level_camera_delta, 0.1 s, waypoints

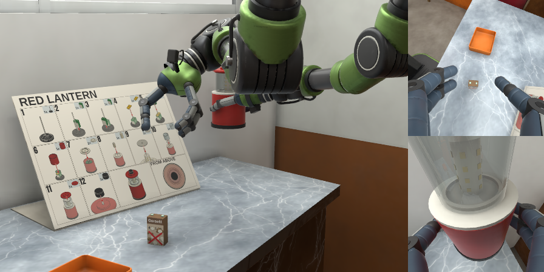R 76 253 1606, -46 39 80, 87 1 50, 88, tips 0 -52 146, 12 53 146, -12 52 146. L -77 207 1084, -24 70 -68, -94 0 33, 56, tips 0 37 146, 12 -35 147, -12 -36 146. Base. Camera 1095, 0 21 98, 100 0 0

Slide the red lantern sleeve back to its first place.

R501546500500500500486t500535496i500473498m500473498 L501548499500501499501t500500500i500500500m500500500 B500499500
